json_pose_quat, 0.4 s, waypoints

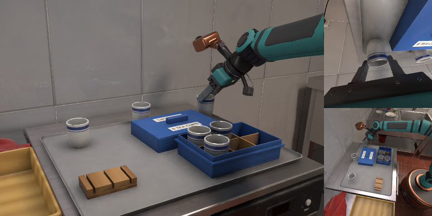R 964 159 932, 50 43 -75, -65 76 0, 55. Camera -2 487 1211, 94 -18 -30, -18 -98 2
{"arm": {"position": [0.964, 0.159, 0.932], "rotation": [0.328, -0.325, 0.879, 0.123], "gripper": 0.055}}

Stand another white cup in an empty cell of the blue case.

{"arm": {"position": [0.829, 0.142, 0.994], "rotation": [0.311, -0.437, 0.828, 0.163], "gripper": 0.051}}
